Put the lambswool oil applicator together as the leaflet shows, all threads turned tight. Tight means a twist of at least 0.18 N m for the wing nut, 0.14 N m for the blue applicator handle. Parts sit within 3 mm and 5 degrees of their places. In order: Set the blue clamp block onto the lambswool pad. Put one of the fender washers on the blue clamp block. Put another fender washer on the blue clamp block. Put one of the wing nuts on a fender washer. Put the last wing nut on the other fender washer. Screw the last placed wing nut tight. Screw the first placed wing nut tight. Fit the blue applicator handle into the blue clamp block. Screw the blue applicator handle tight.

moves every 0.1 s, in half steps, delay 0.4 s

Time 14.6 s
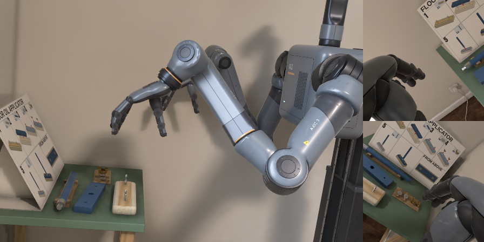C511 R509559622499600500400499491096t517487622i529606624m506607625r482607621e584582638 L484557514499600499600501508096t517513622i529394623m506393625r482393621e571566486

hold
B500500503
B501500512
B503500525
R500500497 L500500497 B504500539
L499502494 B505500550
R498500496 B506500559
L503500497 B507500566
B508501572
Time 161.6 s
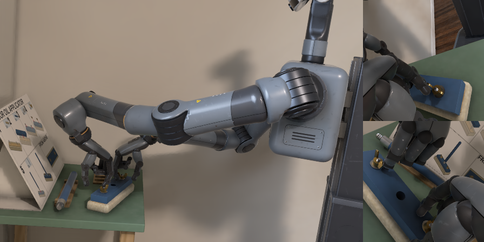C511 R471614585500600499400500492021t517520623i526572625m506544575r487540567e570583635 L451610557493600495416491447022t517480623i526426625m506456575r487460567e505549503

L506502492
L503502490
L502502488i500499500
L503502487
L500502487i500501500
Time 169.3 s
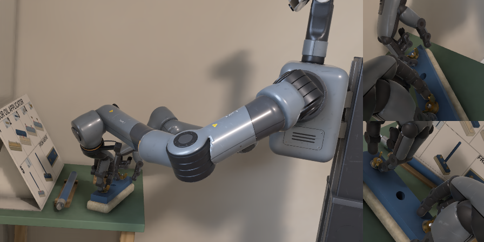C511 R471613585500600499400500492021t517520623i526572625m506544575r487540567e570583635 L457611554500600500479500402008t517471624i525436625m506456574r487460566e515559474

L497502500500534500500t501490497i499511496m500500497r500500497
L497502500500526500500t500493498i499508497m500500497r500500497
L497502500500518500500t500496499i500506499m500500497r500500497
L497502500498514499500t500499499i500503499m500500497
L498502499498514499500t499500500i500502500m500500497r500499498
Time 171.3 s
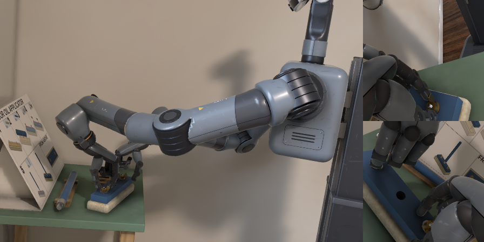C511 R471614585501600499400500492022t517520623i526573625m506544575r487540567e569583635 L457611555500600500416500446005t519469623i525438625m506456573r487460564e506552497

Lm500500497
Ri500504500 Lm500500497r500499498
Li500508498m500500497r500499498
hold
Lt498493498i499507498m500499498r500499499
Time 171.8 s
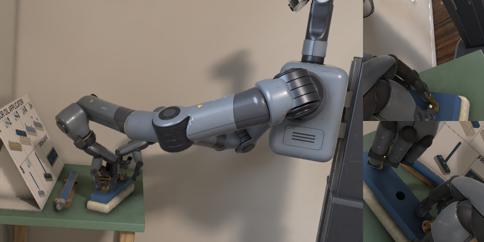C511 R471613585500600499400500492021t517520623i526572626m506544575r487540567e569583635 L457611555500600500413500451003t518467623i525439624m506456568r487460559e506552498

L498502499500508500500t498495498i500505498
L498502499500518500500t498497499i500503499r500499500
L498502499500524500500t498498499i500502499m500501502r500500501
L498502499498526499500t498497499m500501503r500500502
L498504499498528499500t497494499i500505499
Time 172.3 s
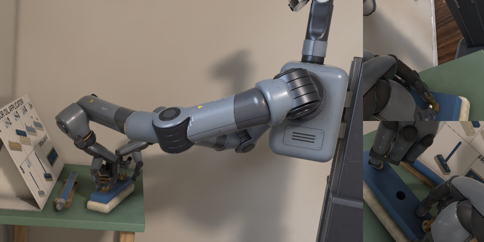C511 R471614585501600499400500492022t517520623i526573625m506544575r487540567e569583635 L457611555500600500413500451004t517467623i525439624m506455564r487458557e506552498

L498504499500526500500t497491498i499508498m500499500r500499500
L498502499500520500500t497488497i499510497m500499498
Lt497490497i500509497r500500498
Lt497493498i500506498
Lt496496498i500503499
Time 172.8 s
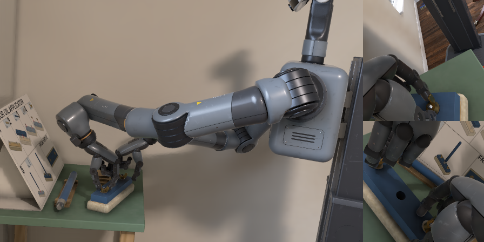C511 R471614585501600499400500492022t517520623i526573625m506544575r487540567e569583635 L457611555500600500404500471005t518469623i525438625m506456566r487458559e505550505

Lt497497499i500502500m500501501r500500501
Lt499498500i500501500m500500501r500500501
Lt500499500i500501500m500499500
Lt500501500i500499500m500499499r500500499
Li500498500
Lt499502500i500497500
Lt499503500i500497500
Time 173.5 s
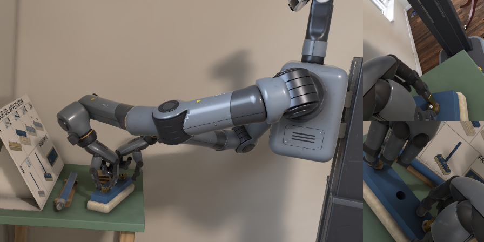C511 R471614585501600499400500492022t517520623i526573625m506544575r487540567e570583635 L458611555500600500403500477007t519470624i525438625m506455565r487458558e505549506

Lt499511500i501490500m500501504r500501504
Lt499510500i501489500m500500506r500502506
Lt499506500m500500506r500502507
Li500499500m500500505r500501505
Lm500501504r500500504
Lm500501504
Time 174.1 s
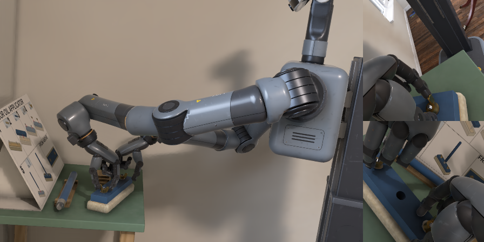C511 R471614585501600499400500492022t517520623i526573625m506544575r487540567e569583635 L458611555500600500403500477018t518477624i526430625m506455566r487458559e505549506

hold
hold
L496494499
L496480499
L494468498500492500500
